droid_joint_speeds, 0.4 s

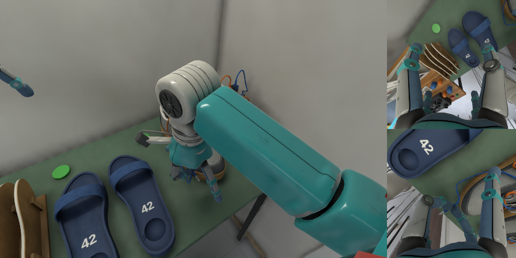R joints -1 -7 -15 104 -10 -103 96, 330 -178 107, 4 -3 -100, 11 -99 4, 0, tips 0 -6 112, 83 0 119, 0 7 112, -82 0 119. L joints 74 30 -69 84 -101 89 -23, 479 88 312, 0 0 -100, 0 -100 0, 126, tips 0 73 123, 73 0 123, 0 -73 123, -73 0 123. Torso joints 665. Base. Head -36 44. Camera 142 -48 462, 58 -42 -70, -59 -81 0

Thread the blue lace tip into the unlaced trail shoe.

[0.20, 0.20, -0.05, -0.07, 0.14, 0.18, -1.07, 1.00, 0.000, 0.000, 0.000, 0.000, 0.000, 0.000, 0.000, 0.000, 0.000, 0.000, 0.000, 0.000, 0.00, 0.00, 0.00, 0.00, 0.00, 0.00, 0.00, 0.00, 0.000, 0.000, 0.000, 0.000, 0.000, 0.000, 0.000, 0.000, 0.000, 0.000, 0.000, 0.000, 0.002, 0.000, 0.000, 0.000, 0.00, 0.00]
